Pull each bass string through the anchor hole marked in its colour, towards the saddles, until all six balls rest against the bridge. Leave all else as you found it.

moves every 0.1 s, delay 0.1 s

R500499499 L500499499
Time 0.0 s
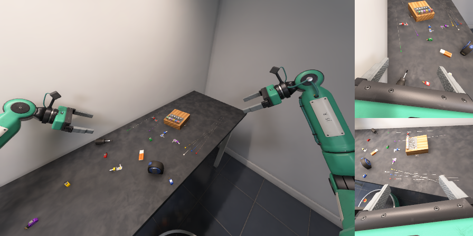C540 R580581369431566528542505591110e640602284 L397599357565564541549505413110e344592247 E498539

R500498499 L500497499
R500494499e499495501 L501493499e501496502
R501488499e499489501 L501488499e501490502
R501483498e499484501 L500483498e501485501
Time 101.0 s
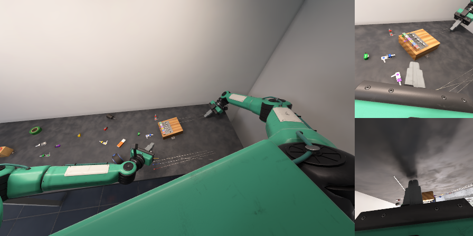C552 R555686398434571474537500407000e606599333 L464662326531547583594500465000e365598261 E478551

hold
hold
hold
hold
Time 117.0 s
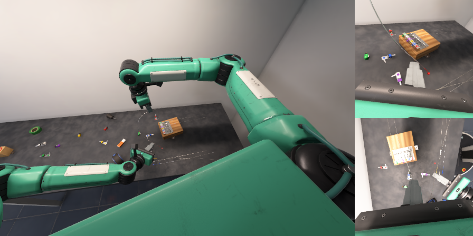C552 R459615346514599504534499406000e540564355 L465662326531547583594500465000e366598261 E478551

R455505483503500495500e441485486
R461508485504500492500e443484482
R466512487504500490500e443487478
R473520489504500490500e450493477
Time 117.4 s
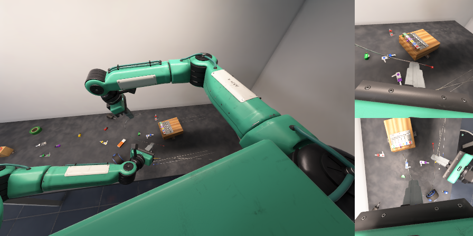C552 R439619338525596508534499406000e514559347 L465662326531547583594500465000e366598261 E478551

R481525492503500493500e463503480
R492530496502499496500
R504534501
R515536505
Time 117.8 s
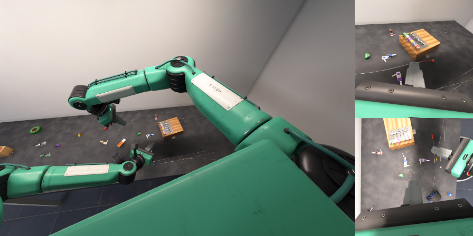C552 R432631336535593512534499406000e505563341 L465662326531547583594500465000e367598261 E478551

R523537507
R526537508
R527536508e519517508
R527535508e519515507
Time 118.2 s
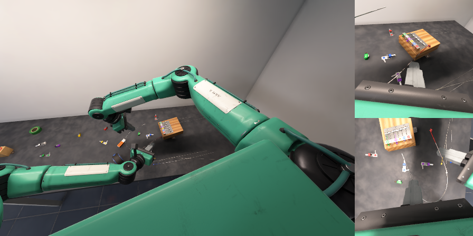C552 R441648339534593512534500406000e512571345 L465662326531547583594500465000e366598261 E478551

R526534508e516518505
R525536507e517524503
R524536508e518525502
R521533507
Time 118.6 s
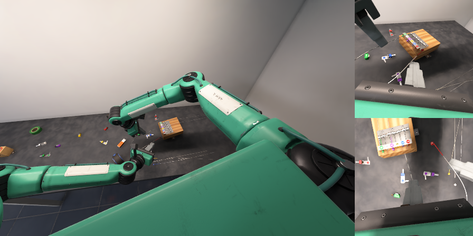C552 R452664343534593512534500406000e521581347 L465662326531547583594500465000e366598261 E478551

R516529505
R511523502500499500500
R506517500
R503508500
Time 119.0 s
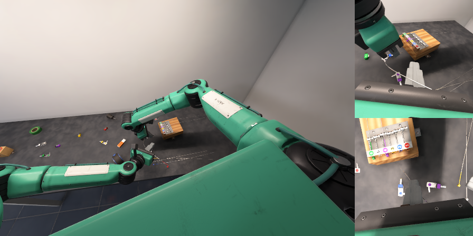C552 R458677345534593512535499406000e524587346 L465662326531547583594500465000e366598261 E478551

hold
hold
R501499499
hold
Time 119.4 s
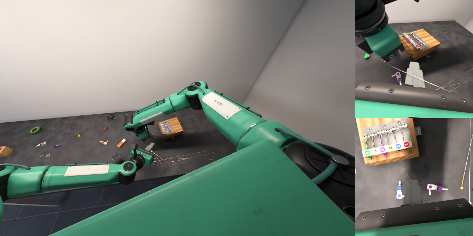C552 R458678345534593512535500406000e524587346 L465662326531547583594500465000e366598261 E478551

hold
R502499499
hold
R502499500
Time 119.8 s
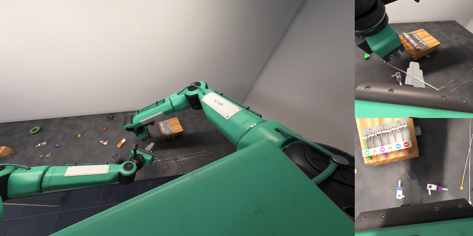C552 R458678345534593512535500406000e524587346 L465662326531547583594500465000e366598261 E478551

hold
hold
R501499499
hold
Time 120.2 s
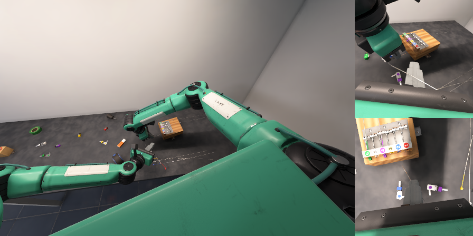C552 R458678345534593512535500406000e524587346 L465662326531547583594500465000e366598261 E478551

hold
R502501499
R502504500
hold
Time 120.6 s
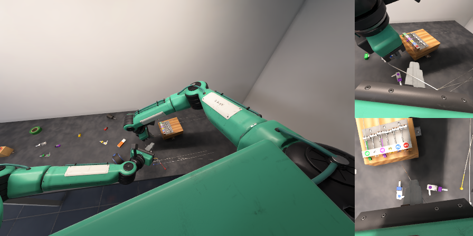C552 R459679345534593512535500406000e524588346 L465662326531547583594500465000e366598261 E478551

R501501499
hold
hold
hold
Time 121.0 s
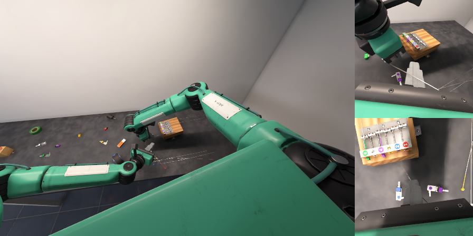C552 R459679345534593512535500406000e524588346 L465662326531547583594500465000e366598261 E478551

hold
hold
hold
hold
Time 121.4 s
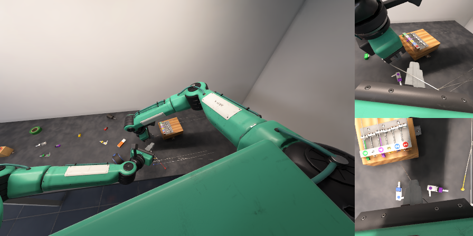C552 R459679345534593512535500406000e524588346 L465662326531547583594500465000e366598261 E478551

hold
hold
hold
hold
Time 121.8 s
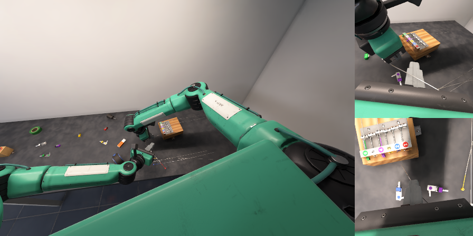C552 R459679345534593512535500406000e524588346 L465662326531547583594500465000e366598261 E478551

hold
hold
hold
hold
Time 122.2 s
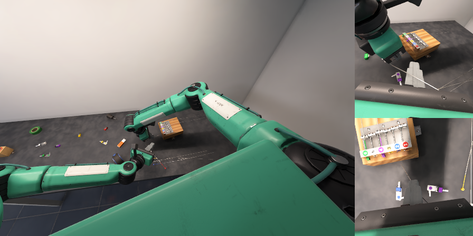C552 R459679345534593512535500406000e524588346 L465662326531547583594500465000e366598261 E478551

hold
R501495499500500501500
R501491499500500502500
R501484500499500504500
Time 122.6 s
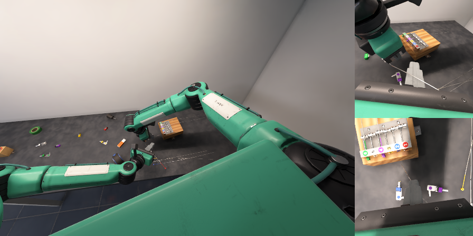C552 R459678345533594512535500406000e525587346 L465662326531547583594500465000e366598261 E478551

R502477500498500506500
R502471500497500507500e516483510
R502468499497500507500
R503466500497500507500
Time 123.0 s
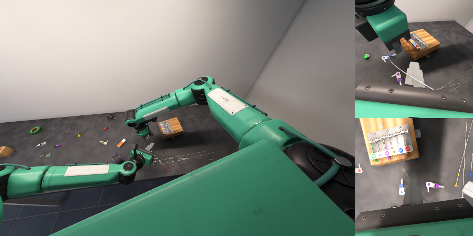C552 R459668346525596509535500406000e533580351 L465662326531547583594500465000e366598261 E478551

R505466501497500506500
R509465504498500505500
R513464505499500504500
R516464506499500503500e523480506
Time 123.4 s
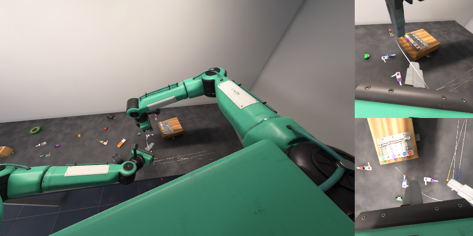C552 R462653347516599506535500406000e544573354 L465662326531547583594500465000e366598261 E478551

R518466506499500502500e523479505
R518465507499500502500
R518464508499500502500
R519466508499500502500
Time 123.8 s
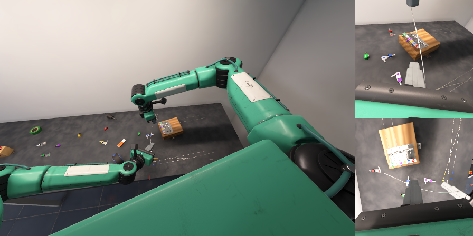C552 R469637350512599505535501407000e555564356 L465662326531547583594500465000e366598261 E478551

R520469508
R521473510499501501500
R523478512
R527483515499500500500e527490497
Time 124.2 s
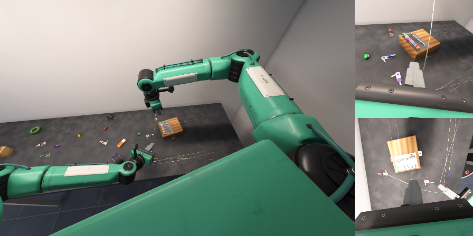C552 R478624355509599504535500406000e567558356 L464662326531547583594500465000e366598261 E478551

R529485517e527490497
R529486517500500500500
R528488516500500501500
R528491516
